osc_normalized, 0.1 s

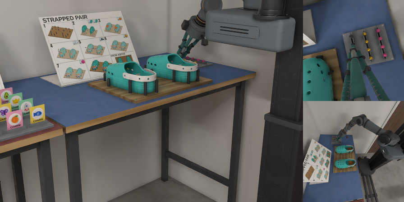R 683 -290 66, 58 1 -82, 41 -87 28, 19. Base. Camera -588 1031 449, 71 -63 -32, -66 -75 0

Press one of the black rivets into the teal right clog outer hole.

[-0.011, 0.000, 0.133, 0.148, 0.026, -0.074, 0.85, 0.000, 0.000, 0.000]
